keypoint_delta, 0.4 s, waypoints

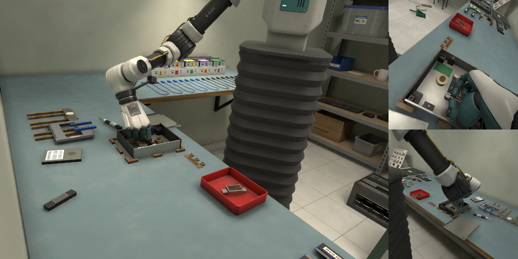R -132 421 842, 8 97 21, 54 14 -83, 0, tips 18 35 106, 19 56 108, 6 45 62, -10 42 56, -22 41 51. Base. Camera 1226, 4 40 92, 100 -9 0

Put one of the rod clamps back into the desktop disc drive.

R501491500501502496497500503t500501500i500500500m500500500r499500500l500500500 B500500500
